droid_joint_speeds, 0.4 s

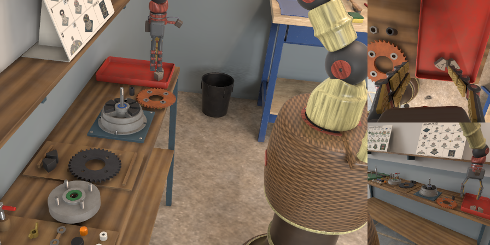R joints 31 39 22 66 1 54 -40, 631 -337 100, 1 -1 -100, 14 -99 1, 87. Torso joints 246. Base. Camera 373 1166 800, 7 -84 -54, -99 -12 6

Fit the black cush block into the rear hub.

[-0.32, -0.34, 0.08, 0.27, 0.10, -0.16, 0.29, 0.34, 0.000, 0.000, 0.000, 0.000]
